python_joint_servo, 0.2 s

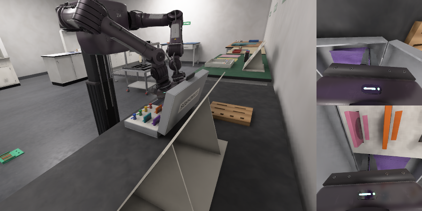R joints 88 22 -121 89 -43 -14 64, 536 -59 28, 29 14 -95, -96 0 -29, 3. L joints 90 19 -125 88 -41 -12 67, 536 51 28, 29 -14 -95, 96 -1 29, 3. Torso joints 792. Base. Camera 877 -714 388, -50 76 -42, 84 54 -5
right.servo_j([1.537, 0.385, -2.120, 1.549, -0.754, -0.239, 1.117])
right.gripper.move(0.003)
left.servo_j([1.578, 0.333, -2.181, 1.541, -0.724, -0.204, 1.165])
left.gripper.move(0.003)
torso.move(0.792)
base.move(0.000, 0.000, 0.000)

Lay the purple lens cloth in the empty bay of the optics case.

right.servo_j([1.538, 0.385, -2.119, 1.551, -0.755, -0.238, 1.117])
right.gripper.move(0.017)
left.servo_j([1.578, 0.333, -2.180, 1.542, -0.725, -0.203, 1.166])
left.gripper.move(0.017)
